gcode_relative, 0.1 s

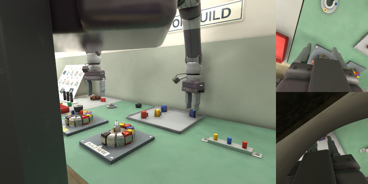R 504 -375 55, 0 0 -100, -85 -53 0, 37. L 562 105 111, 0 0 -100, -32 -95 0, 71. Base. Camera -258 -197 259, 98 10 -17, 9 -100 -2

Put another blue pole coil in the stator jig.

T1 G91 G1 X0.0 Y0.0 Z-2.0
